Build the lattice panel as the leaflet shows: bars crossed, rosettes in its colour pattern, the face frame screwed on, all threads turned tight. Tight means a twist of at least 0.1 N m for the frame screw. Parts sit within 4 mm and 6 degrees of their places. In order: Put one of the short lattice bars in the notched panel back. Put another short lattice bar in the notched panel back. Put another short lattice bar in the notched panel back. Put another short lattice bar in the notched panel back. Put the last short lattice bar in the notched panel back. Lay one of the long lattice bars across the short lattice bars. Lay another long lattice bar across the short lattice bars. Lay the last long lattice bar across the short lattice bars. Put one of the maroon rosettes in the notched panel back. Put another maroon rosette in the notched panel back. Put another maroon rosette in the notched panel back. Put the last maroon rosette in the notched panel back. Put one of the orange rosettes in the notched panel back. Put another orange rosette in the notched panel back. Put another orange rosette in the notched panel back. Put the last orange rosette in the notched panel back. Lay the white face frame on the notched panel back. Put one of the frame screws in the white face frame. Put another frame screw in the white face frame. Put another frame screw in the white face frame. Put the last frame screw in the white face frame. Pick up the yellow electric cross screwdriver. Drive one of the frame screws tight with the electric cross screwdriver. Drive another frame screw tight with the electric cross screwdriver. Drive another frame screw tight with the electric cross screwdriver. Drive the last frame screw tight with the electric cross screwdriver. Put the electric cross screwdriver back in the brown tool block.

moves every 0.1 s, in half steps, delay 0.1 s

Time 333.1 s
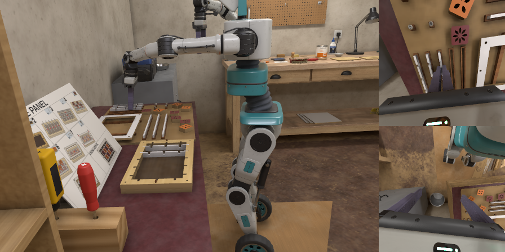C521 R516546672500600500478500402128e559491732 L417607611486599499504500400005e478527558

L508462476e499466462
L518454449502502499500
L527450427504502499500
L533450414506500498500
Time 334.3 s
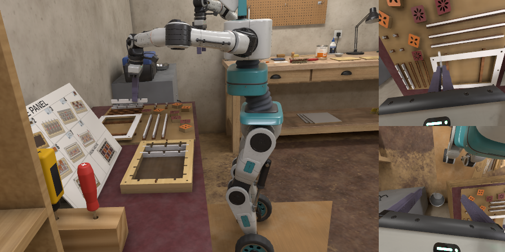C521 R516546672500600500478500402128e559492732 L435585565484598511502511401005e494514501

L540506403508502499500e581516423
L540508403508502499500
L540510403508500499500
L540510403508500499500
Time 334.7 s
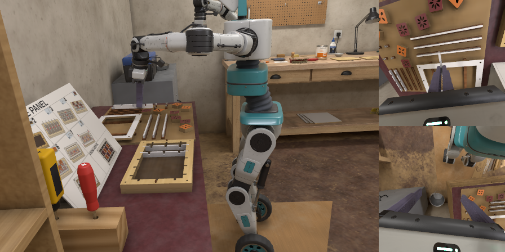C521 R516546672500600500478500402128e559492732 L444586544484597518501518402005e512518483

L540510403508502499500
L541506405508502499500
L540504403507500502500
L540502403507500502500
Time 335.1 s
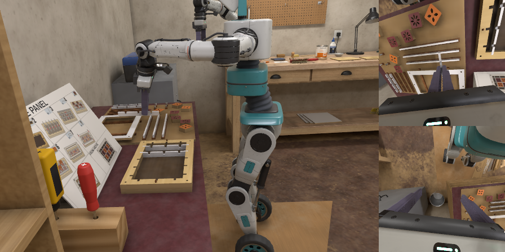C521 R516546671500600500478500402128e559492732 L453588523484596525500525403005e531526474

L540498403508502499500
L538496402508502499500
L538496402506500500500e552524497
L540496403506500500500
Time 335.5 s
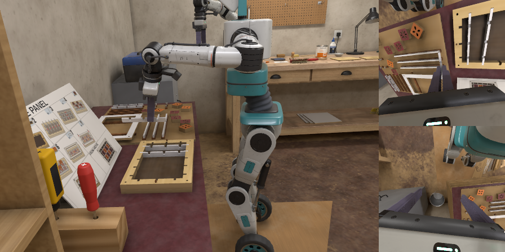C521 R516546672500600500478500402128e559492732 L462588502483594531499531405005e547530471

L540496403506500500500
L539498401506502500500
L538504404504502501500
L538514404504500499500e511508502
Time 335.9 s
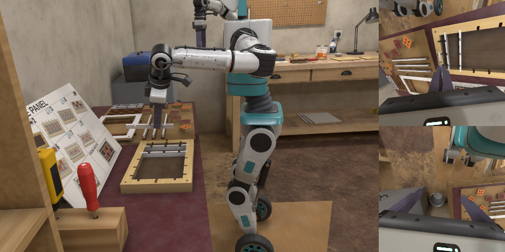C521 R516546672500600500478500402128e559492732 L471587481483592536498537407005e556534471

L538526408504500499500e498508501
L532548423504500499500
L524562443502500499500
L513556466
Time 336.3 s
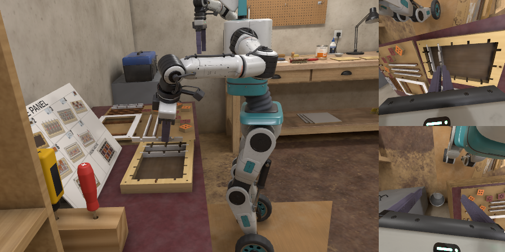C521 R516546671500600500478500402128e559491732 L479593462483590541498541409005e556535471

L505538485
L502518495
hold
hold
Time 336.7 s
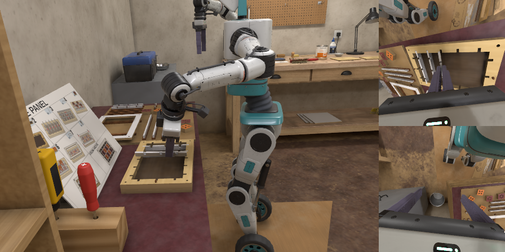C521 R516546672500600500478500402128e559491732 L481602457483590540498541409005e555535471

hold
hold
L499506503
L499510503
L500508500500504500500
